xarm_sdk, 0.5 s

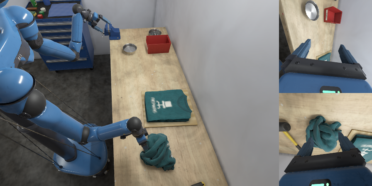R 504 -384 1050, 20 -12 -97, -1 99 -13, 82. L 527 513 1278, 74 -6 -67, 63 -28 72, 94. Base. Camera 347 -662 1991, 23 54 -81, 93 -36 3
right.set_servo_cartesian([503.9, -383.6, 1049.9, -172.5, 11.2, -178.1])
right.set_gripper_position(740)
left.set_servo_cartesian([527.3, 513.4, 1278.1, 133.0, -9.9, 76.4])
left.set_gripper_position(850)
base.move(0.0, 0.0, 0.0)

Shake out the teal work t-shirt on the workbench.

right.set_servo_cartesian([517.9, -360.9, 1007.0, -177.2, 6.9, -198.8])
right.set_gripper_position(713)
left.set_servo_cartesian([527.4, 513.4, 1278.0, 133.0, -9.9, 76.4])
